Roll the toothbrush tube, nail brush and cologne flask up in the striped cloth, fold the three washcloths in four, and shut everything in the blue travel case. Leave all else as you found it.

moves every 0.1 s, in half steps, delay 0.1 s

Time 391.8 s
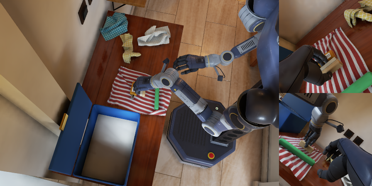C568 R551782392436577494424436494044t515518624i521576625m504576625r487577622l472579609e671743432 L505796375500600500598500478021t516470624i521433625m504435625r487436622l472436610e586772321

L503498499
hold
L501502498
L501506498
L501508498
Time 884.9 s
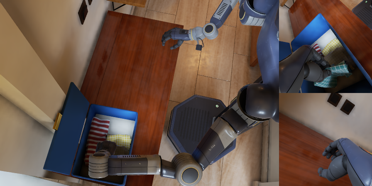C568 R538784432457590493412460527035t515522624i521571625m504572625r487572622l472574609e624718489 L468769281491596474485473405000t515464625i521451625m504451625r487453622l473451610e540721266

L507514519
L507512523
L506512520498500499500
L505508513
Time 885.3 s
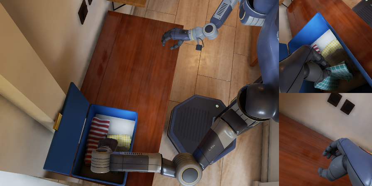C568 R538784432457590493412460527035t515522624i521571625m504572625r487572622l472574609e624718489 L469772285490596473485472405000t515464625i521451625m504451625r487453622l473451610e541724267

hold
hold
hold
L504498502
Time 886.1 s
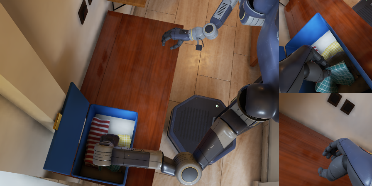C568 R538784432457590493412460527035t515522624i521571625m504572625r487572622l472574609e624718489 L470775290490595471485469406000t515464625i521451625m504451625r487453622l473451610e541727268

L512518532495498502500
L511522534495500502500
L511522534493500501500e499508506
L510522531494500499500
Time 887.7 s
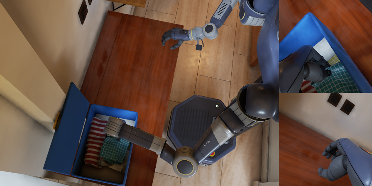C568 R538784432457590493412460527035t515522624i521571625m504572625r487572622l472574609e624718489 L476792309488590458486456411000t515464625i521451625m504451625r487453622l473451610e542737274

hold
L502502501
L503508503
L505510504
L503508503
hold
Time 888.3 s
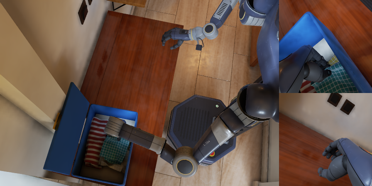C568 R538784432457590493412460527035t515522624i521571625m504572625r487572622l472574609e624718489 L476794310489590458486456411000t515464625i521451625m504451625r487453622l473451610e543738275

L502500501
hold
hold
L503498503506500501500
L503496508513500499500t503475490i498510496m500501498r500495501l499495500
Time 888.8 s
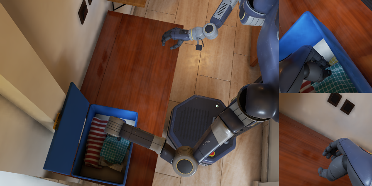C568 R538784432457590493412460527035t515522624i521571625m504572625r487572622l472574609e624718489 L476795310488590458486457411000t515464625i521451625m504451625r487453622l473451610e543738275

L503494508517500497500t501495497i500492501m500489500r500490500l498489501
L504496506517500497500t500509499i500483500m500481501r499481500l498481501
L505496509516500499500t501513499i501482500m500485500r500485500l500484500
L505496509514502498500t500514501i500485499m500489500r501492499
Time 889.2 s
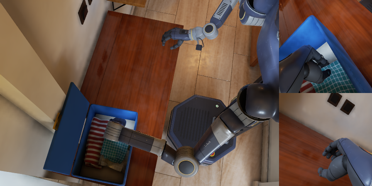C568 R538784432457590493412460527035t515522624i521571625m504572625r487572622l472574609e624718489 L476794313490595470486468406011t515466624i521442627m504438625r487439622l471437611e544739275

L503494508514502498500t500506500i500493499m500496500r501495500l501495499
L503494508516500499500
L503494508517500497500
L506494507515502496500e498498499
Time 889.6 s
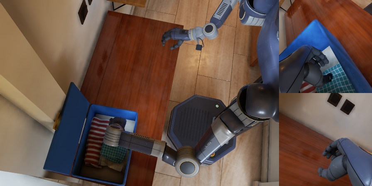C568 R538784432457590493412460527035t515522624i521571625m504572625r487572622l472574609e624718489 L477793315492598481485480403029t515475624i521431625m504431625r488432622l472429610e545741275

L504494506514502498500
L502490501514500498500
L503478497
L502464490
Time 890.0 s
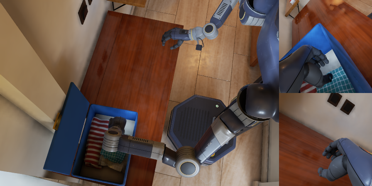C568 R538784432457590493412460527035t515522624i521571625m504572625r487572622l472574609e624718489 L477791316494599492483491402029t515475624i521431625m504431625r488432622l472429610e545741275

L501456487502500501500
L501452487
L505442489
L507430490e490472482
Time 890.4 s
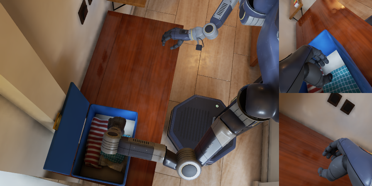C568 R538784432457590493412460527035t515522624i521571625m504572625r487572622l472574609e624718489 L477781314494600493483492402029t515475624i521431625m504431625r488432622l472429610e545738273

L506426492e489466482
L506426492
L506424492
L506430492
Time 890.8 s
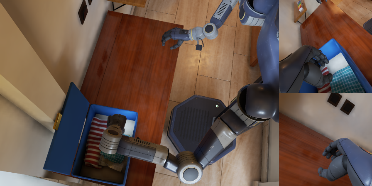C568 R538784432457590493412460527035t515522624i521571625m504572625r487572622l472574609e624718489 L478765312494600493483492402029t515475624i521431625m504431625r488432622l472429610e544732269

L504458495
L503486499
hold
hold
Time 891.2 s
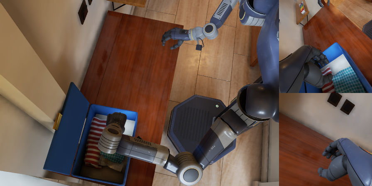C568 R538784432457590493412460527035t515522624i521571625m504572625r487572622l472574609e624718489 L479757311494600493483492402029t515475624i521431625m504431625r488432622l472429610e542728268

hold
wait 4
L497484492503488499500t500506500i500494500m500494500r500494500l500494500
L490470484506476501500
L489466482508472501500r500495500
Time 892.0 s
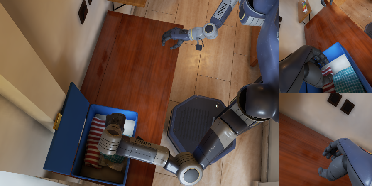C568 R538784432457590493412460527035t515522624i521571625m504572625r487572622l472574609e624718489 L478755310495600494490493401034t515478624i521429625m504428625r488429622l472426610e542728268

L489466480511472500500m500499500
L489464480511472500500
L487466481509472500500e508490486
L489466482509472500500
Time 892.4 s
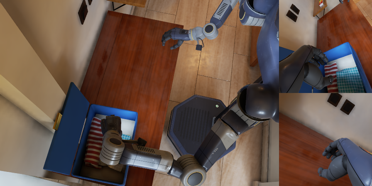C568 R538784432457590493412460527035t515522624i521571625m504572625r487572622l472574609e624718489 L474748306495600500511501401040t515481624i521426625m504426625r488426622l472423610e544728265

L489466482509470500500
L489464482508472501500
L489466482508472501500
L489468482508472501500
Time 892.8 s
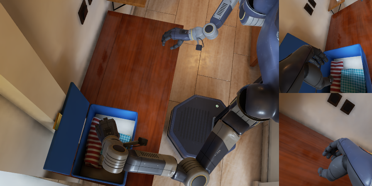C568 R538784432457590493412460527035t515522624i521571625m504572625r487572622l472574609e624718489 L471740302494600506533507406040t515481624i521426625m504426625r488425622l472423610e546726263

L488470483509474504500
L488472483508476506500
L488472483508474506500
L488472483508474506500
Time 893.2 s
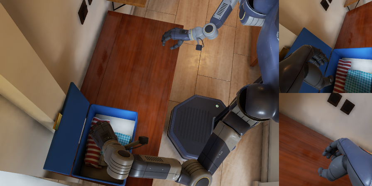C568 R538784432457590493412460527035t515522624i521571625m504572625r487572622l472574609e624718489 L468734298490599511551515415040t515481624i521426625m504426625r488425622l472423610e548726261

L487472485508474506500
L487470485508474506500e510498492
L488472483508474506500e511496490
L488472483508474506500
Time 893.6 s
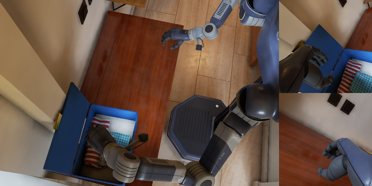C568 R538784432457590493412460527035t515522624i521571625m504572625r487572622l472574609e624718489 L464728295483597515566522429040t515481624i521426625m504426625r488425622l472423610e550727259

L489470486508474506500
L490472484508474506500
L489474486506478505500
L493482492504486502500
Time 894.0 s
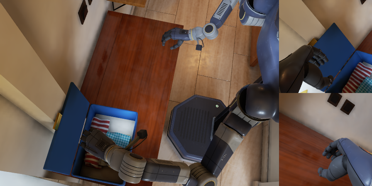C568 R538784432457590493412460527035t515522624i521571625m504572625r487572622l472574609e624718489 L461722291476596517578529445040t515481624i521426625m504426625r488425622l472423610e552727258

hold
hold
hold
hold
L479486488500488504500
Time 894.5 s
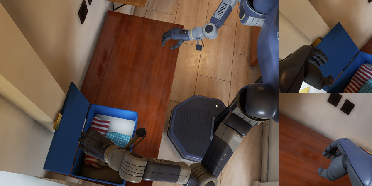C568 R538784432457590493412460527035t515522624i521571625m504572625r487572622l472574609e624718489 L460720291475595517580530448040t515481624i521426625m504426625r488425622l472423610e552726258

L452474474502474505500
L443470472504470506500
L443470472501470507500
L445468471501470507500e476466504
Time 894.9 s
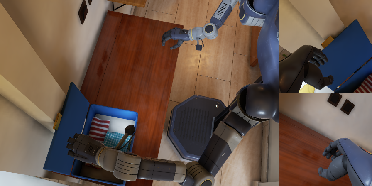C568 R538784432457590493412460527035t515522624i521571625m504572625r487572622l472574609e624718489 L449715286469594513587534464040t515481624i521426625m504426625r488425622l472423610e549723259

L444470474502472505500
L441484484500480504500
L439500499499488502500
L437506502499492502500
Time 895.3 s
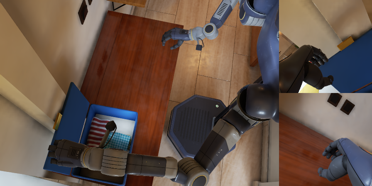C568 R538784432457590493412460527035t515522624i521571625m504572625r487572622l472574609e624718489 L435711281464593508591537480040t515481624i521426625m504426625r488425622l472423610e542716261

L441508504499494502500
L462520502
L484530501
L496520498
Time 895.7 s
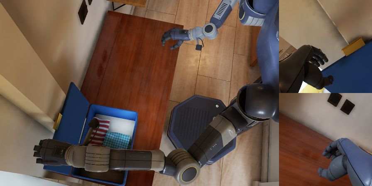C568 R538784432457590493412460527035t515522624i521571625m504572625r487572622l472574609e624718489 L424715282464593507591537483040t515481624i521426625m504426625r488425622l472423610e535712268

hold
hold
hold
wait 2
L504498502
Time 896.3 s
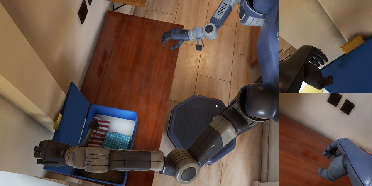C568 R538784432457590493412460527035t515522624i521571625m504572625r487572622l472574609e624718489 L424716281463593507591537483040t515481624i521426625m504426625r488425622l472423610e535713268

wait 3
L504502502
L504508502
L503510499
L503510499
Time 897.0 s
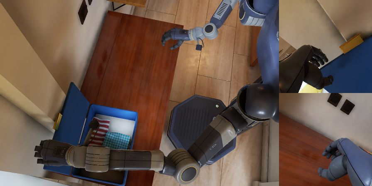C568 R538784432457590493412460527035t515522624i521571625m504572625r487572622l472574609e624718489 L424717282463593507591537483040t515481624i521426625m504426625r488425622l472423610e535714268

L504510500
L504508500
L504508500e502500496
L504510500
